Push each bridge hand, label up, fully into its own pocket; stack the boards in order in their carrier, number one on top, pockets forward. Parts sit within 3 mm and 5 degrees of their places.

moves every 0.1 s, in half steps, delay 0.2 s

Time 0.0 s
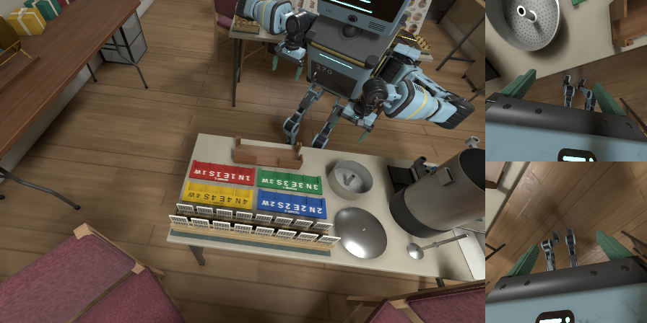C555 R559649477500600500422500562110e513606537 L620668405500600500421500561110e697625399

hold
B501499500
B502497501
B505494503
B508492505
B510489506
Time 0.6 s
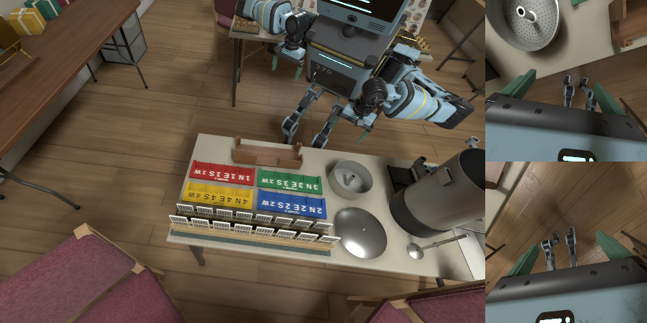C555 R557649477500600500421500562110e511606537 L619668405500600500421500561110e695625399

B512486507
B515483508
B517480509
B520478510
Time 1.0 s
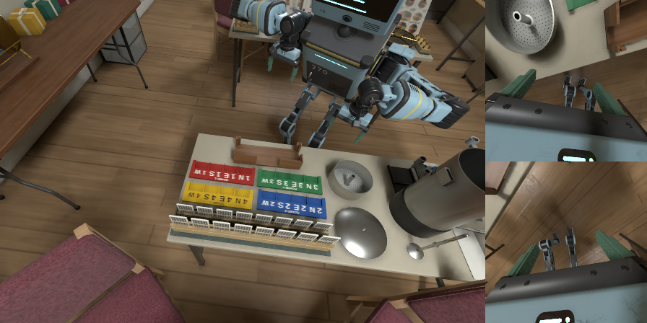C555 R551649474500600500420500560110e503606533 L614668404500600500420500559110e690625400

B522476511
B523474513
B525472514
B527471515
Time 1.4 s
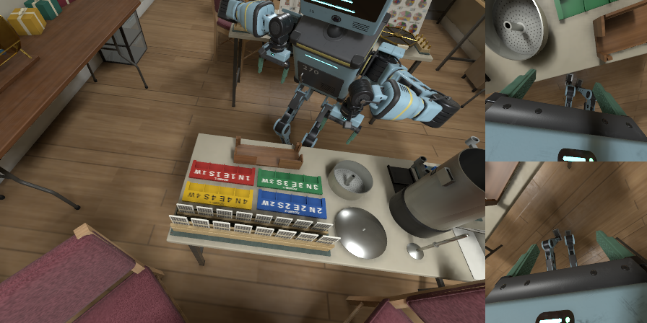C555 R539649469500600500418500557110e489606527 L605668402500600500418500557110e681625400

B528469515
B530467516
B531465517
B532464518
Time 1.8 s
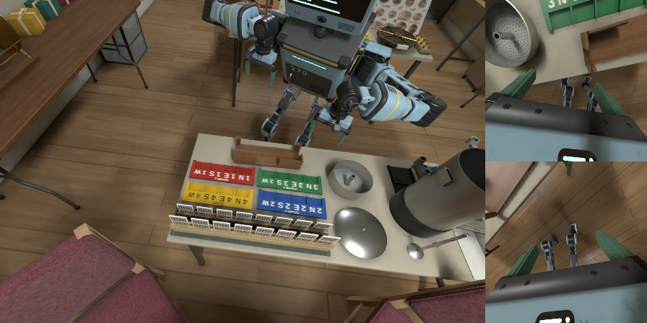C555 R523649463500600500415500553110e471606518 L593668398500600500415500553110e669625400

B533464518
B534463518
B534462518
B535462519
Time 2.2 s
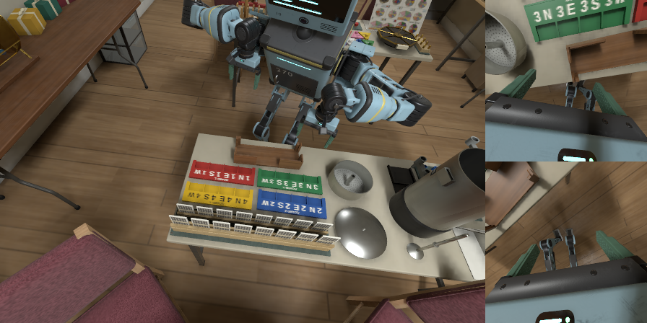C555 R506649454500600500413500549110e451606506 L578668393500600500412500548110e655625400

B535462519
B535462519
B534462518
B534462518
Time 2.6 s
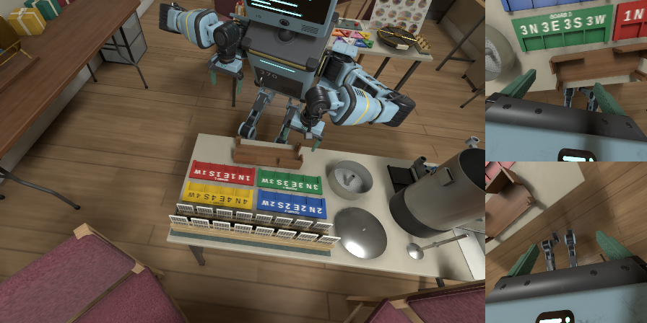C555 R488649443500600500410500543110e430606492 L564668387500600500409500543110e640625398

B533463518
B533464518
B532465517
B530466517
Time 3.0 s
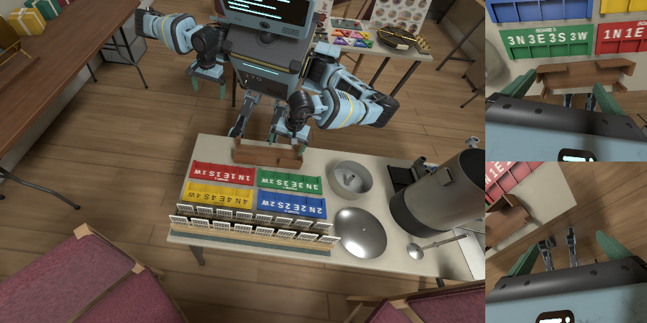C555 R471649433500600500408500538110e410606478 L550668381500600500407500537110e625625396

B529468516
B528469515
B526471514
B524473513
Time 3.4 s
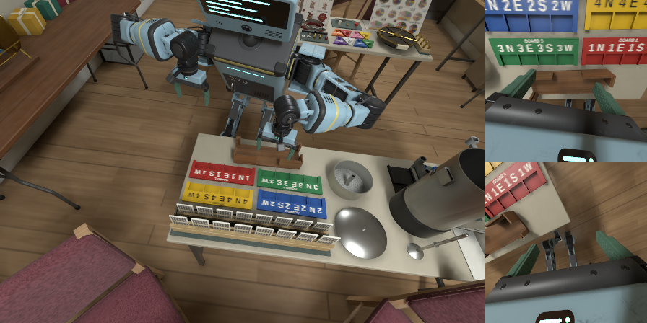C555 R457649422500600500406500534110e394606465 L538668375500600500406500533110e613625393

B522475512
B521477511
B519480510
B516482509
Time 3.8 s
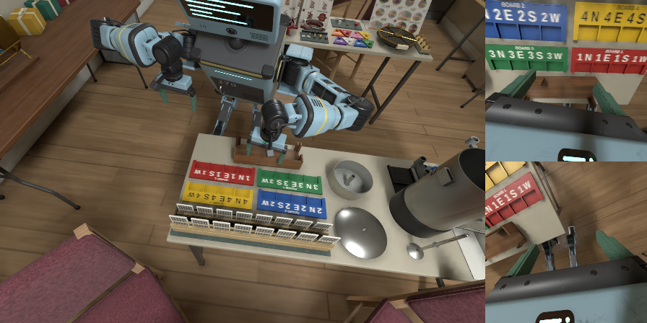C555 R446649414500600500405500530110e382606454 L530668369500600500404500529110e603625391

B513484508
B511487506
B509490505
B507493504
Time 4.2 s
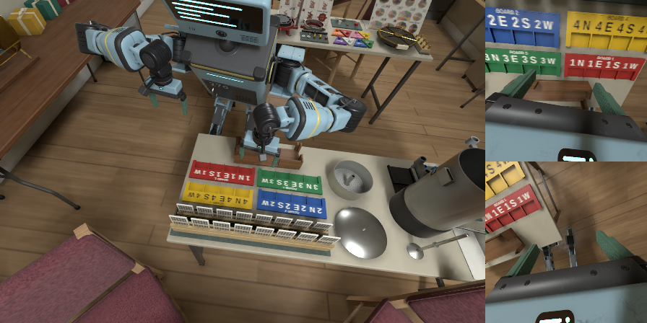C555 R440649408500600500404500528110e374606447 L524668366500600500404500527110e597625389

B504496502
hold
hold
hold
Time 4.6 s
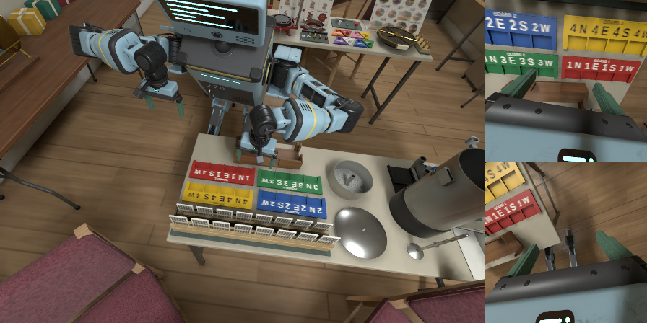C555 R438650406500600500404500527110e372606445 L522668364500600500403500526110e595625388

hold
hold
L507504500500514500487
L518508502500532500500
L538518503500548500500
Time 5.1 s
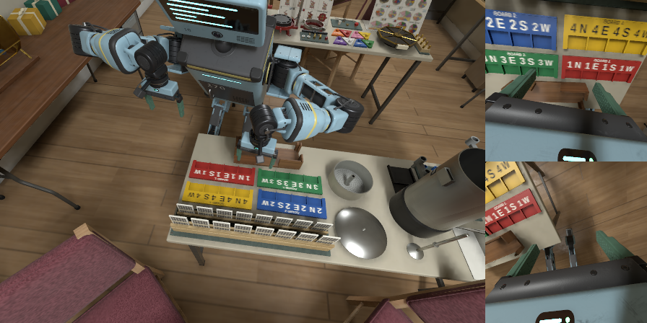C555 R438649407500600500404500527110e372606445 L523668365500600500404500528110e596625388

L557526504500558500500
L573536505500568500500
L582542506500574500500e566522550
L587548506500574500500e566520557
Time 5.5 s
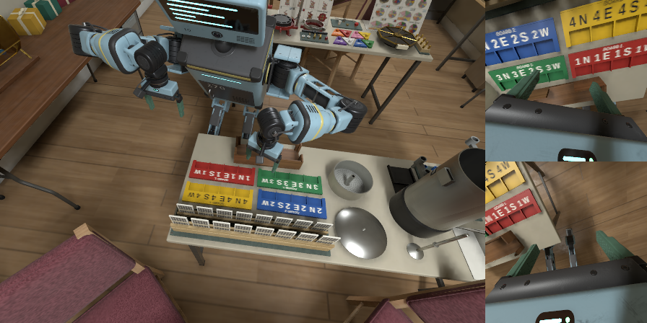C555 R438649407500600500404500527110e372606445 L533672365500600500422500562097e606630394

L587550506500574500500
L584554507498572499500
L578556505498568499500
L564556504501560498500
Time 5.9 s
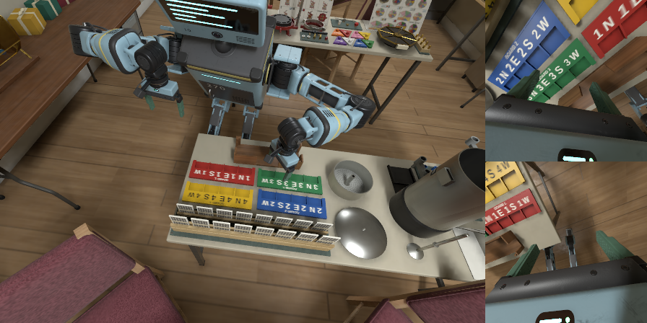C555 R438649407500600500404500527110e372606445 L552683367500600500467500595097e620635408

L548550503501548498500
L528540501500528500500
L513528501500512500500
L504514500
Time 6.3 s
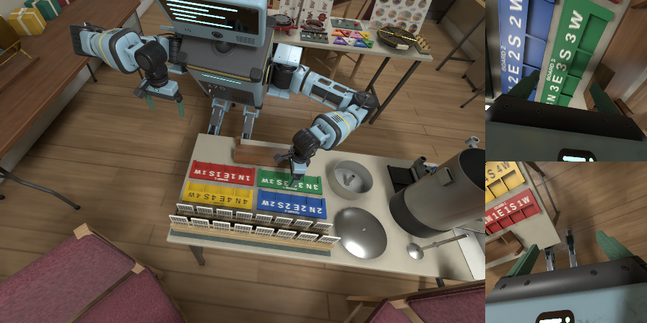C555 R438649407500600500404500527110e372606445 L565695367500600500508500600097e625638416

hold
L500500500500500500500
hold
hold
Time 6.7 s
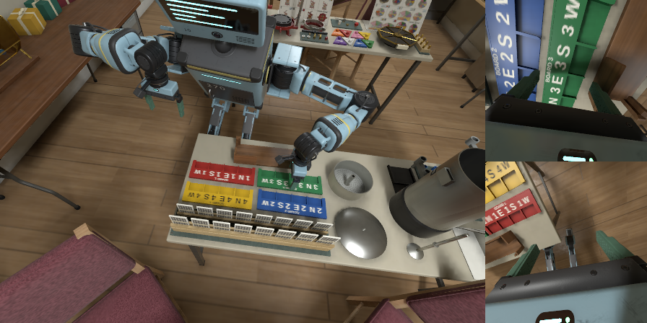C555 R438649407500600500404500527110e372606445 L566698368500600501511499599097e626639416

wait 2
L498518499
L498534499
L498536499
L497530501500502500500
L500522500
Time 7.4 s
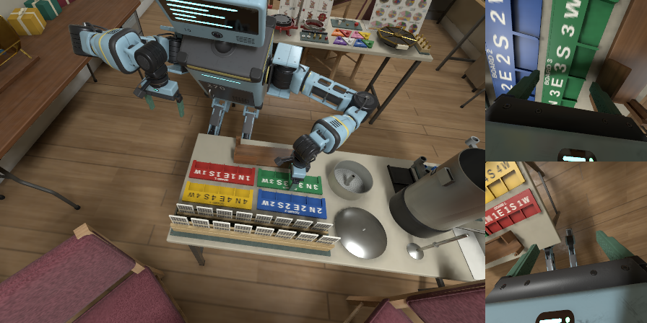C555 R438649407500600500404500527110e372606445 L565702367500600501511499599097e625640415

L500514500
hold
hold
L500500500
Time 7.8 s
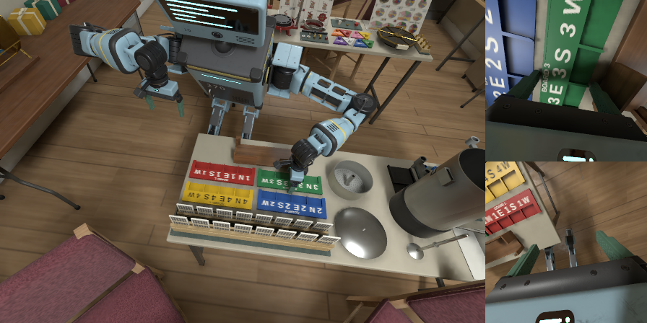C555 R438649407500600500404500527110e372606445 L565707368500600501512499599097e625641415

L500500500500500500483
hold
hold
hold
hold
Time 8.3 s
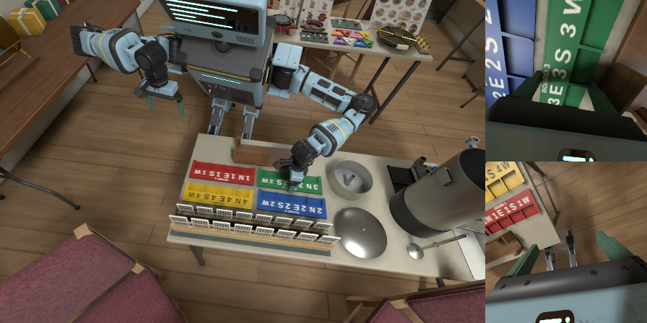C555 R438649407500600500404500527110e372606445 L565707367500600501512499599088e625641415

L500494500
L500486500
L494474498
L485466497e493486488
L463468490
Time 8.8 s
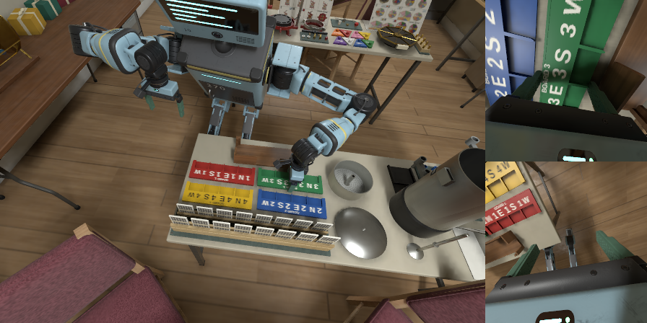C555 R438649407500600500404500527110e372606445 L565704367500600501512499599088e625640415

L440474482
L415482476
L400488471
L391494470
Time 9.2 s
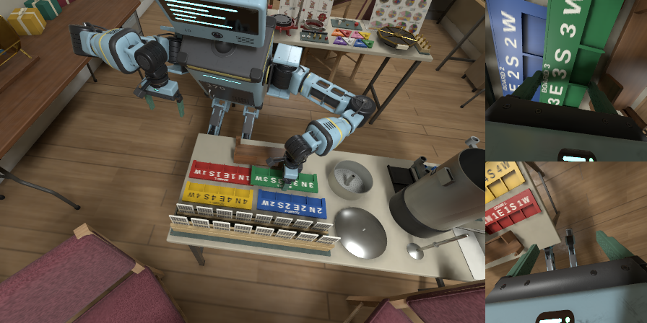C555 R438649407500600500404500527110e372606445 L552698364500600501512499599088e617639405

L385498468499500502500e408500426
L381500466e405498434
L381500466e396500440
L385502468e397504450
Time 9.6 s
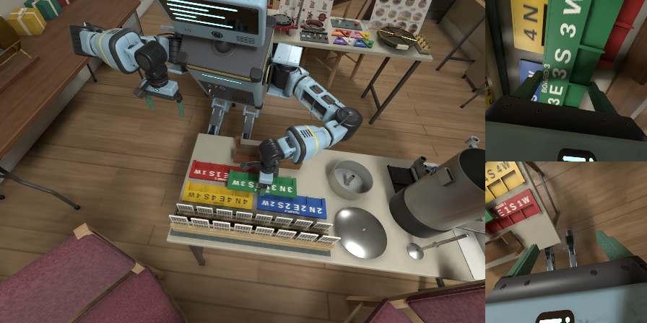C555 R438649407500600500404500527110e372606445 L527697357500600501512499599088e597639388

L389504469e393504459
L400506471e403504470
L412506474e413504479
L429508480e429506488
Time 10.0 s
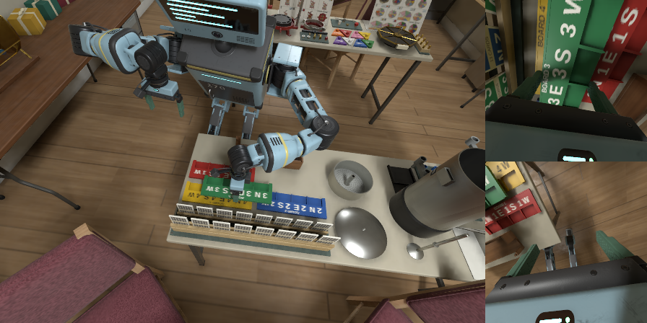C555 R438649407500600500404500527110e372606445 L503699350500600501512499599088e574640379

L446508484e445504493
L464508489
L481508492
L492504497
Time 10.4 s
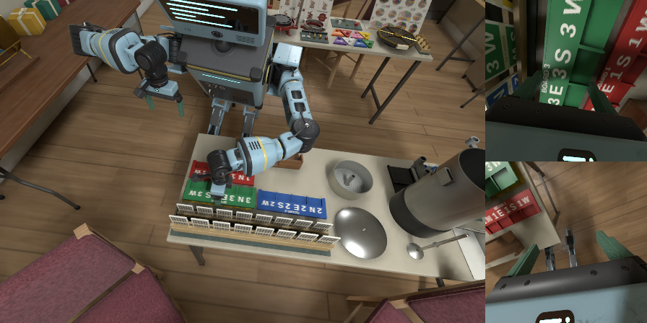C555 R438649407500600500404500527110e372606445 L490701347500600501512499599088e561641377

hold
hold
hold
hold
hold
